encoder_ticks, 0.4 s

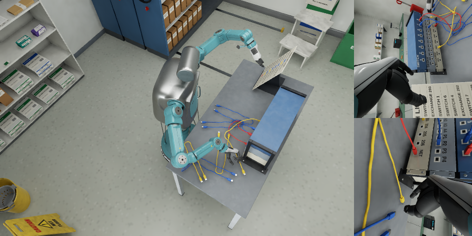R joints 52 64 -71 120 6 -61 25, 516 -336 870, 40 -57 -72, 82 57 0, 14, tips 15 27 124, 15 67 126, 6 44 74. L joints 92 66 -51 107 84 -76 -33, 539 326 1181, 50 27 -82, -48 88 0, 46, tips 15 -5 124, 15 -88 126, 6 -44 74. Torso joints 294. Base. Camera 455 -1017 2526, -22 47 -85, 95 30 -9
2635,2780,1237,3409,2113,1350,2334,14,15,27,124,15,67,126,6,44,74,3091,2797,1472,3267,3004,1183,1674,46,15,-5,124,15,-88,126,6,-44,74,294,0,0,2048

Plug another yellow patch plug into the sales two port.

2628,2712,1238,3292,2080,1361,2346,14,15,26,124,15,67,126,6,44,74,3091,2798,1472,3267,3005,1183,1674,46,15,-5,124,15,-88,126,6,-44,74,294,0,0,2048
